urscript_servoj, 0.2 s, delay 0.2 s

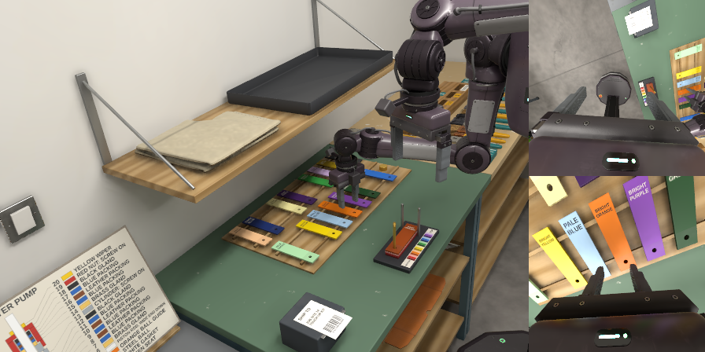R joints 3 -1 46 98 -15 -99 52, 362 -478 74, 0 0 -100, -99 -11 0, 47. L joints 131 2 -116 75 -78 45 158, 512 -6 447, 0 0 -100, 0 -100 0, 110. Torso joints 866. Base. Camera 1116 641 909, -35 -81 -47, -88 45 -13
servoj([0.0444, -0.0228, 0.8039, 1.7147, -0.2567, -1.7311, 0.9134]) # right
rq_move(146) # right
servoj([2.2819, 0.0275, -2.0324, 1.3109, -1.3659, 0.7925, 2.7657]) # left
rq_move(0) # left
set_torso([0.866])
set_base([0.000, 0.000, 0.0000])

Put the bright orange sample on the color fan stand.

servoj([0.1127, 0.0429, 0.9000, 1.6149, -0.3964, -1.7288, 0.6322]) # right
servoj([2.2824, 0.0300, -2.0320, 1.3132, -1.3659, 0.7920, 2.7656]) # left
set_base([0.000, 0.000, -0.0002])
